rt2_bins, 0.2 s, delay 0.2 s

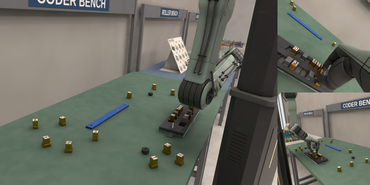R 240 -180 942, 7 1 -100, 93 35 7, 4, tips 20 39 148, 21 72 150, 8 54 77, -14 51 68. Base. Camera -369 796 1323, 67 -68 -31, -69 -72 9

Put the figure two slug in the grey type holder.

0 128 127 127 128 128 128 255 129 126 129 128 129 128 128 128 128 128 128 127 128 128 128
